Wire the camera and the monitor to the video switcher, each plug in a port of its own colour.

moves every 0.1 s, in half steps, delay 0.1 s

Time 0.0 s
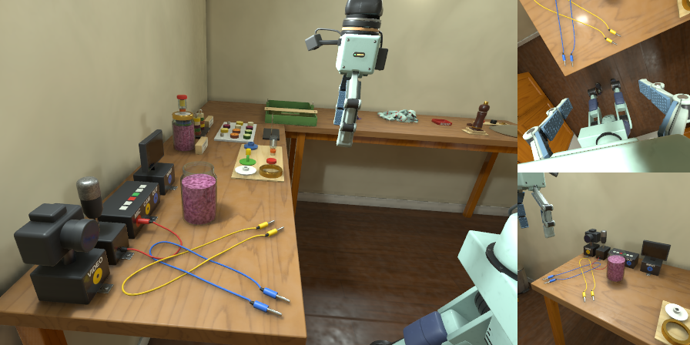C525 R545547390500600501520499598138e626469355

hold
B502498500
B507494500
B513488500
B520482500
B526477500
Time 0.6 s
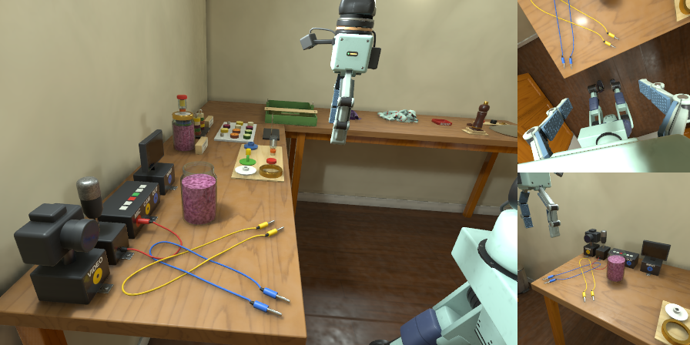C525 R541547396500600501520499598138e622469361

B530473500
B534469500
B537467500
B539465500
B539465500
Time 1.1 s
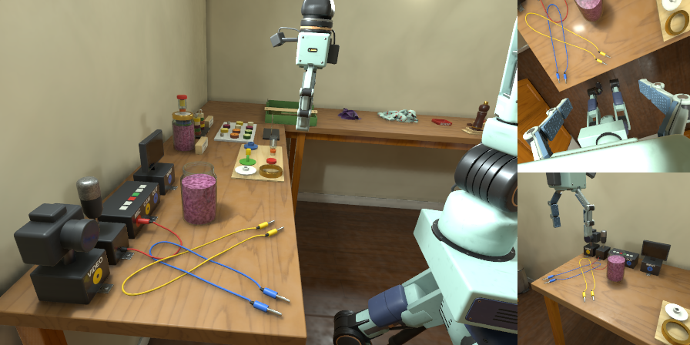C525 R526547416500600501520499598138e607469381

B538466500
B536467500
B534469500
B530473500
B526478500
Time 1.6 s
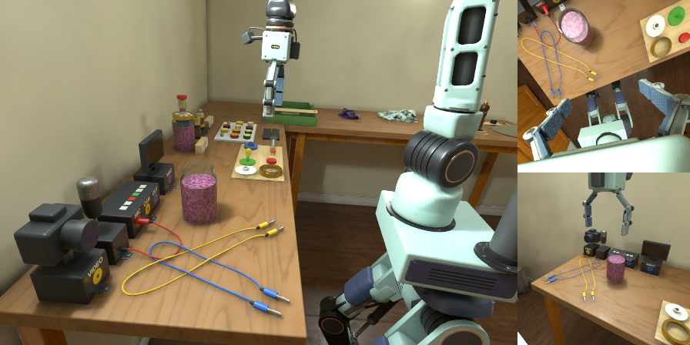C525 R510547437500600500520500598138e591469402

B520482500
B514488500
B507493500
hold
hold
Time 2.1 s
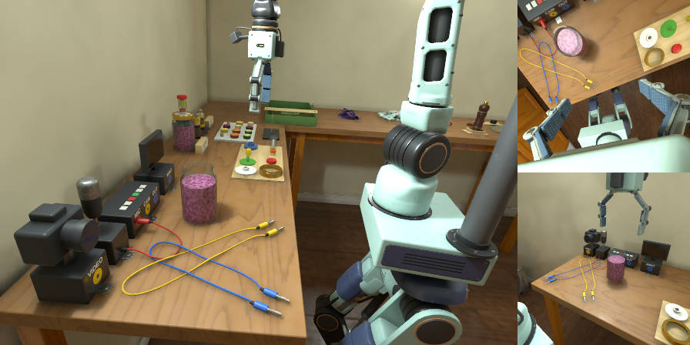C525 R505547444500600500520500598138e586469409

hold
hold
hold
hold
R504516485500510500460
R508532473500522503460
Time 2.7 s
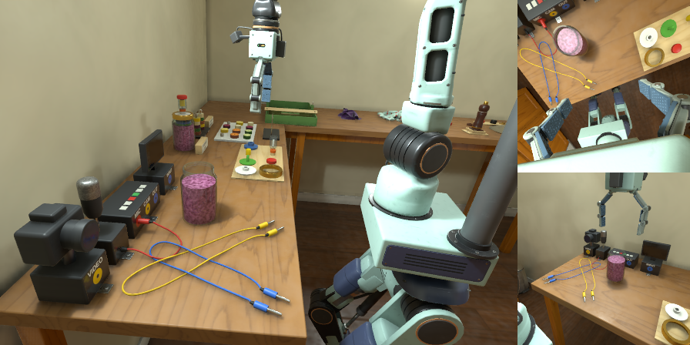C525 R505548443500600501523499597138e586469409

R509542469501536506460
R509546469502548507500
R508550471503554505500
R509550469505556507500
R510550472505556507460
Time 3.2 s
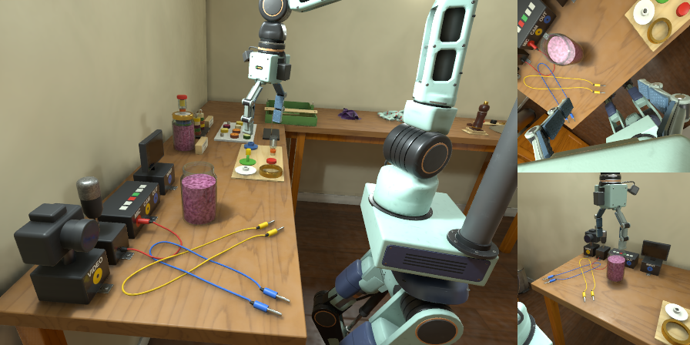C525 R508561434496600505562499578126e593468411

R510550475505558507460
R509550476505558507460
R508550473506558505460
R508548473508558503460
R507548475506558502460
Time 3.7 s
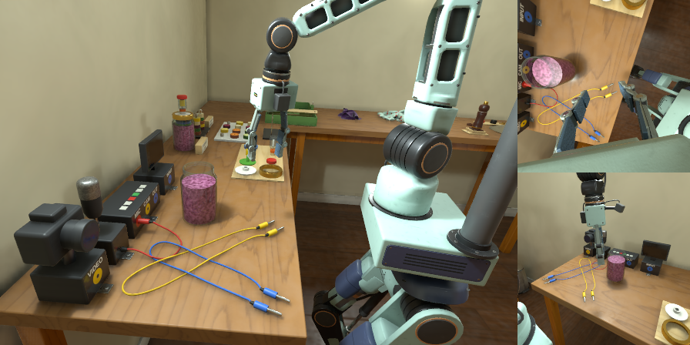C525 R510575427496599514594499534054e592468409

R507548475506558502474
R509548476507558501500
R510548475507558501500
R510550475507558501500
R510550475508558499500
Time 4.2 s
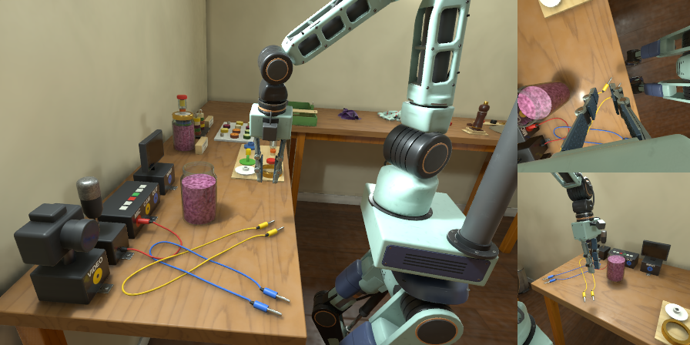C525 R512588420505598521598500480028e581470404

R508550473507558498500
R507552472507558498500
R508554473507558498500e438522459
R509550476505552497500
R507544478504544495500
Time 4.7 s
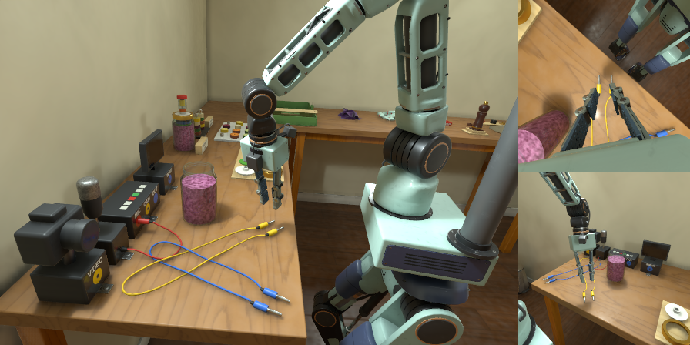C525 R514603413519596522574500433028e564475394

R507538485502532497500
R503532490500518500500
R502518494500508500500
R501508498
hold
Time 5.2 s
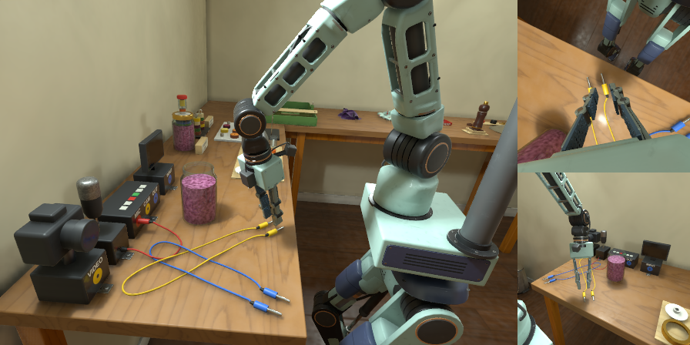C525 R515610411525595519562500421028e557478391

R500502500
R500502500
hold
hold
R498516499
R498534499499498502500
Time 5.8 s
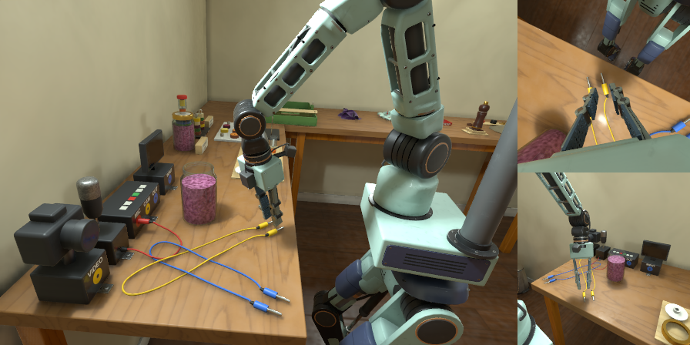C525 R515610411524595519562500421028e556479390

R500536497
R500530497
R500526500
R500524500
R500520500
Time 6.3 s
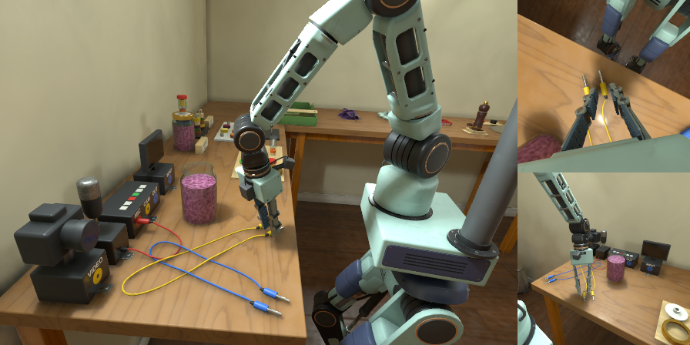C525 R515619410524595519563500422028e550483388

R500514500
hold
R500508500500500500490
R500508500500500500490
R500508500500500500490
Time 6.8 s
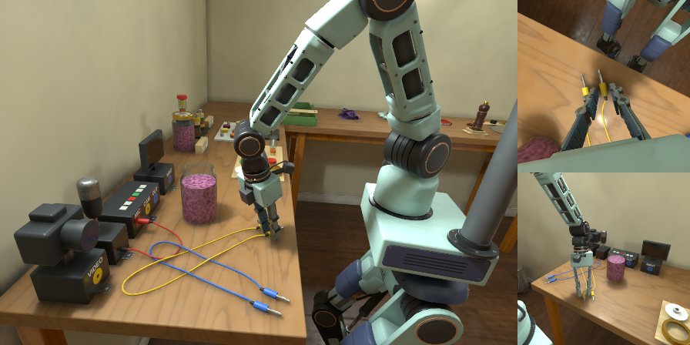C525 R515621410523595519563500422028e550483388

R500508500500500500490
R502506501500500500491
R502506501500500500485
hold
hold
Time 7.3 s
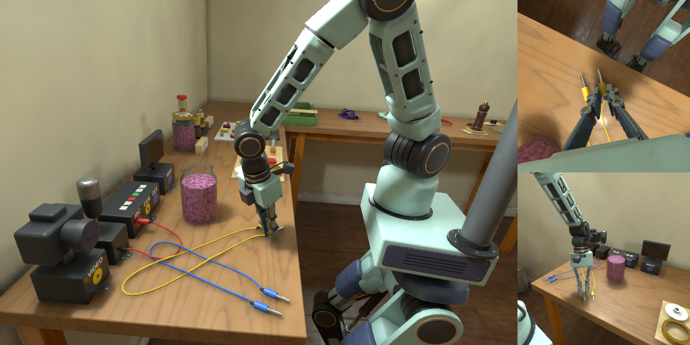C525 R515621410523595519563500422013e550483388

hold
hold
R497486498500496500500
R491466493500490500500
R478456483500476500500
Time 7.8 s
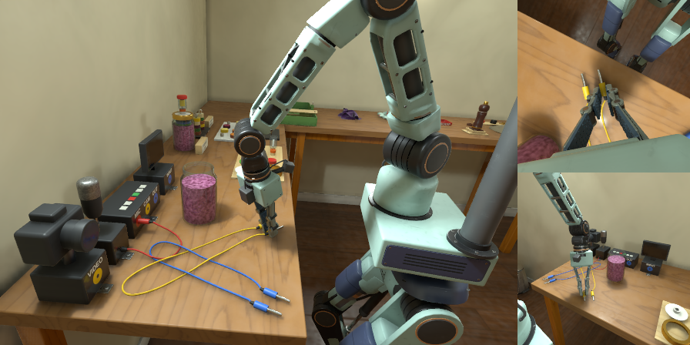C525 R514617409522595520565500424013e552481388

R467460471500462500500
R454470461501452498500
R447476458500444500500
R445482456500442500500
R445484454500442500500
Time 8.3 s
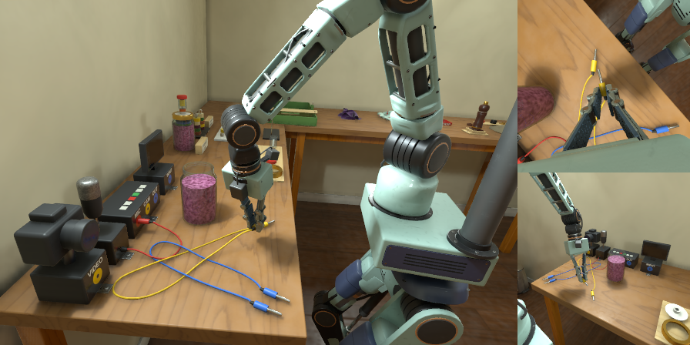C525 R502609400512595528592500461013e555480386

R445490454500442500500
R444494455499442502500
R445496456499442502500
R445498454499442502500
R445500454499442502500
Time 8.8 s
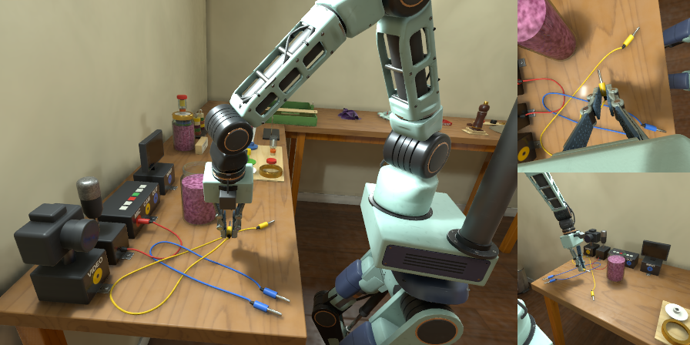C525 R486607387496595530599500515013e553483383

R443500452499440502500
R445500454499442502500
R445500454499442502500
R445502454499440502500
R445504454500440500500
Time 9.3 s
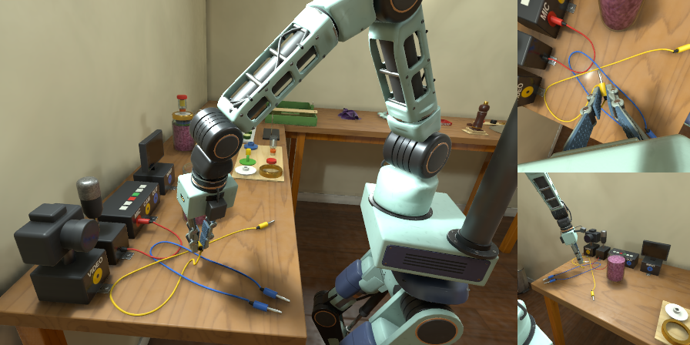C525 R471608375480595523575500566013e549485383

R444506455500442500500
R442508454499442502500
R440512453499442502500
R441514456499442502500
R443516460497448500500
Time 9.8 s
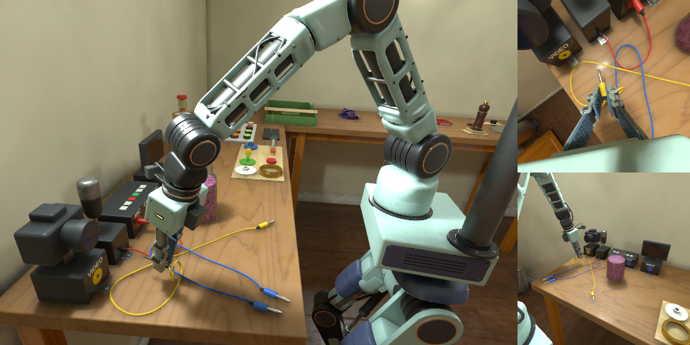C525 R455610362471595510530499596013e539491385

R451514466497456500500
R457514476499470502500
R469512488499484502500
R481508495499492502500
R490502500
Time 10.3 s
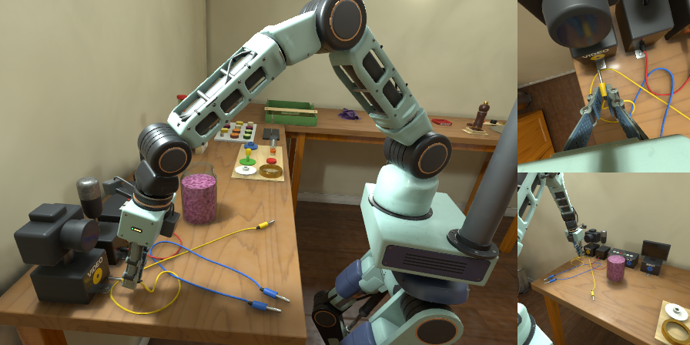C525 R444614357470595501505500600013e531498389

R493500499
hold
hold
hold
hold
R495500503
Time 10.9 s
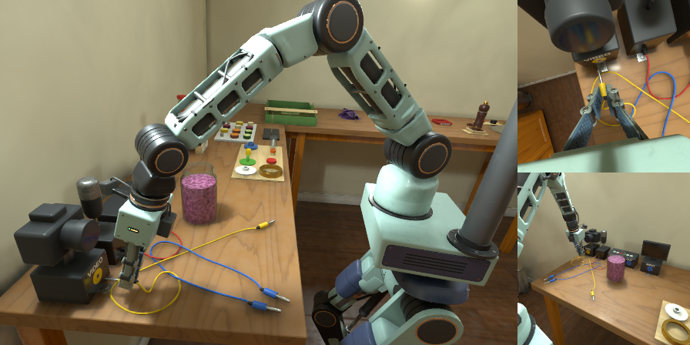C525 R443614357470595501505500600013e531499389

R490500510
R487500510
R487500507
R486502504
R489502501
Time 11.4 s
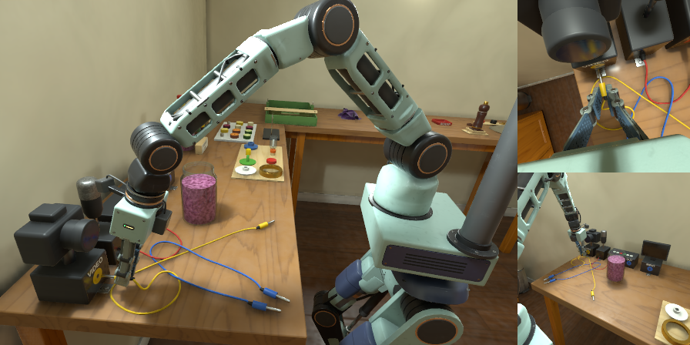C525 R440614359470595501505500600013e529500390

R490500500
R490498500
R489500501
R490500500
R493500502
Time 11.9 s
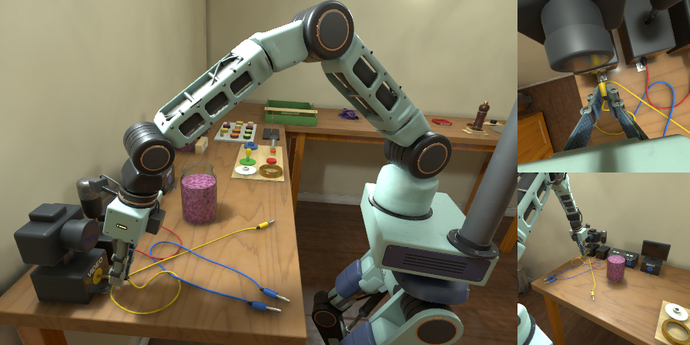C525 R437614359470595501505500600013e527502390

hold
R500500500
hold
hold
R494500501
R486500502
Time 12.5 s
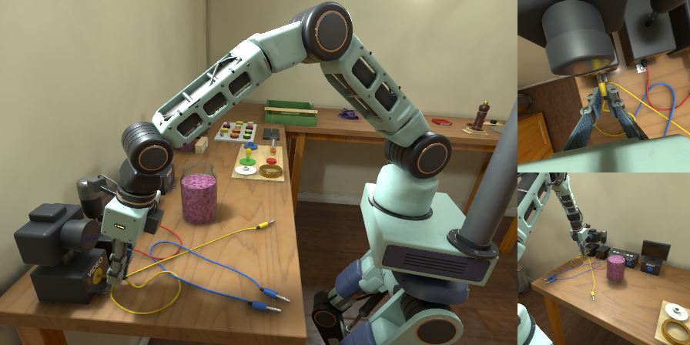C525 R437614359470595501505500600013e527503390

R482500501
R476500501
R473500502
R476500501
R470500502
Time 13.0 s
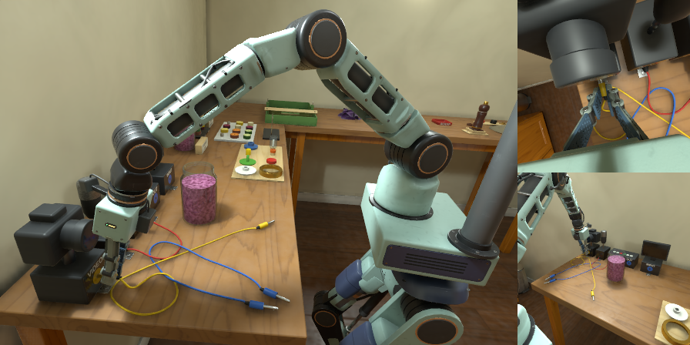C525 R433614359471596502505500600013e524506390

R469500501
R470500502
R476500501
R473500502
hold
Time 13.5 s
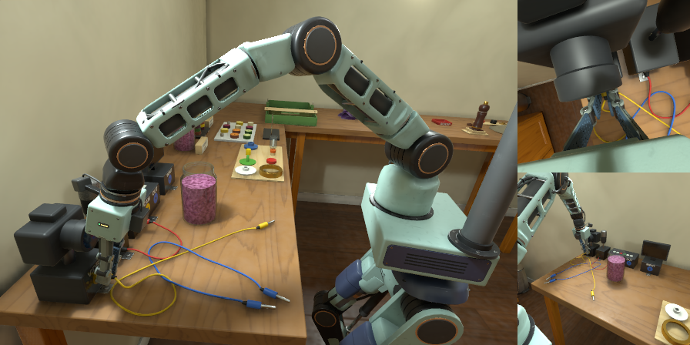C525 R431614359472596502505500600013e522508390

hold
R483500502
R492500501
R497500500e505490507
R502500501
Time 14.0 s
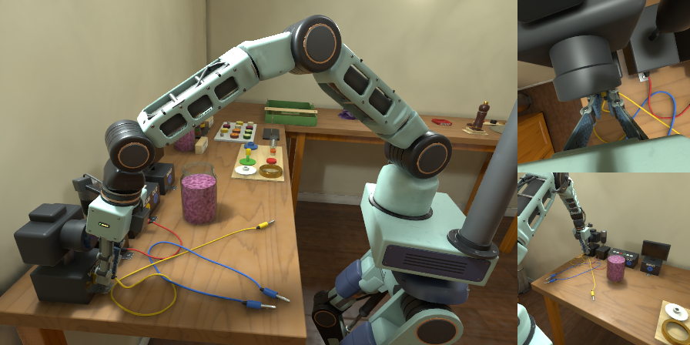C525 R432614359471596501505500600013e523507391

R502498501
hold
hold
R502498501500500500515
hold
hold
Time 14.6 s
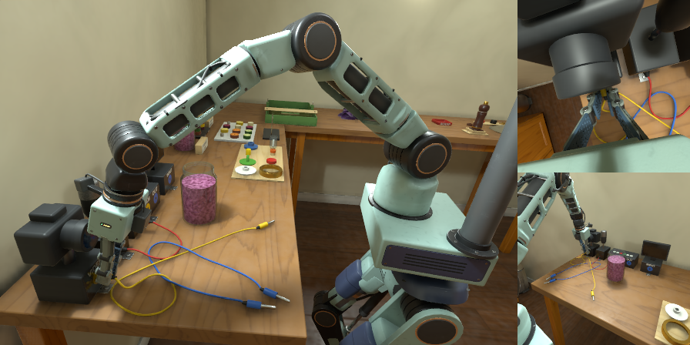C525 R432614360470596501505500600016e523506391

R501500498
hold
hold
R504490501500502500500
R515472504500506500500
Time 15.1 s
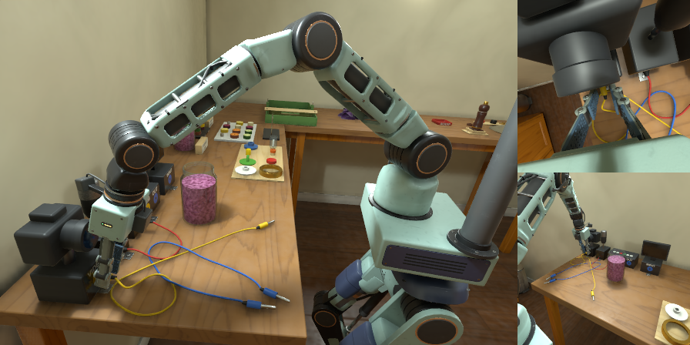C525 R432614359470595501505500600028e524506391

R528460512501514498500
R543462524501528496500
R552472534499540494500
R559482544498550493500
R564490551496558492500
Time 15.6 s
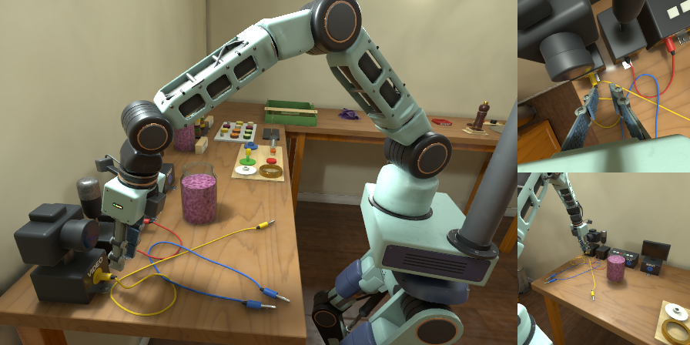C525 R443605365473596508530501595028e534495390

R564494551496558492500
R563496550496558492500
R563498550496558492500
R561500549496558492500
R561502549495558493500
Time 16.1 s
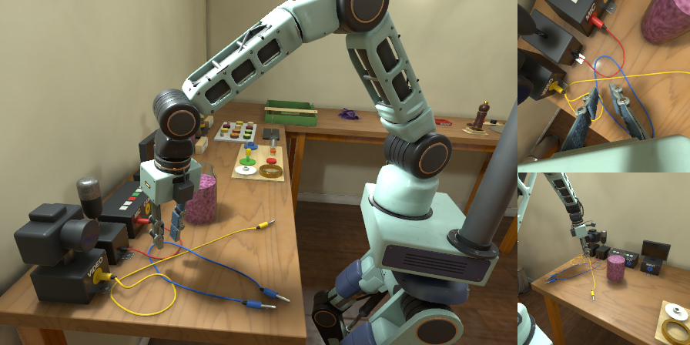C525 R460604379486598514576501565028e542488391

R561504551495558493500
R560502550494558495500
R558502549492558497500
R561504551494560498500
R560504550494558498500
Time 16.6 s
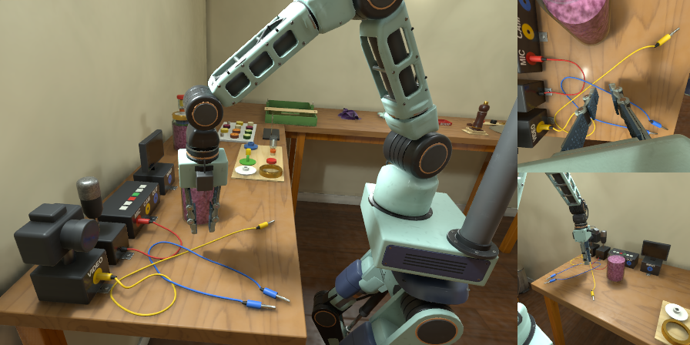C525 R477604393497599512599501515028e550482395

R560502547494556498500
R561502551493558499500
R561504551493558499500
R561506551493560502500
R560508550493558502500
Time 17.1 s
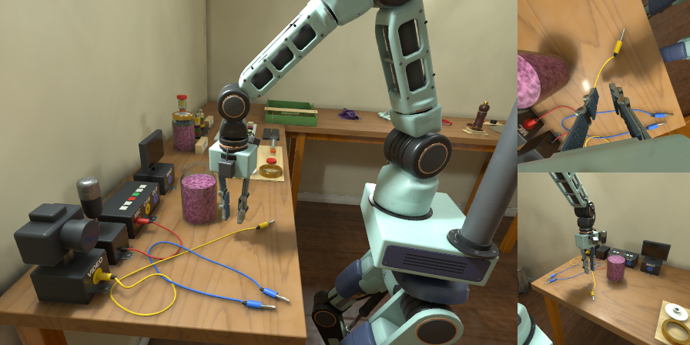C525 R494605406502600505592500461028e560476400

R558508549494554501500
R552508544496548502500
R543512536498538503500
R533516526499526502500
R517514514500514500500
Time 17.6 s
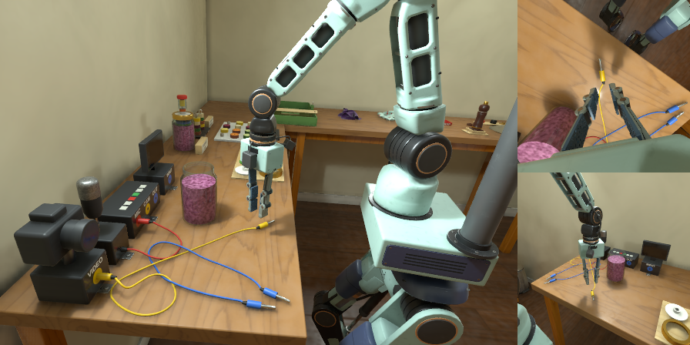C525 R508608417500600500566500425028e567473404

R506510505
R502506501
hold
hold
R500500500
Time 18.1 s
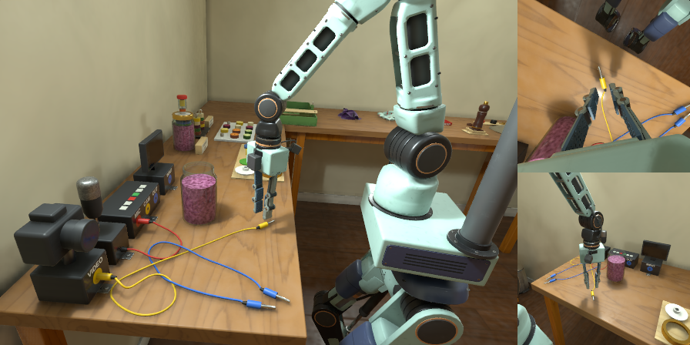C525 R510610418500600500563500422028e566473404

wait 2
R502518501
R503536502
R503538502
R502530501
R500528500
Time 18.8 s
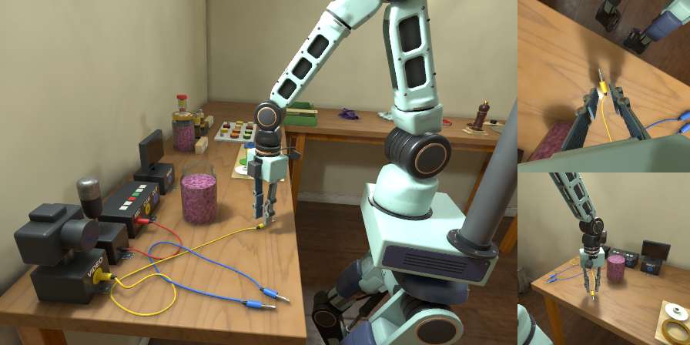C525 R510617419500600500563500422028e560476404

R500526500
R500520500
R500514500
hold
R500508500498500499490
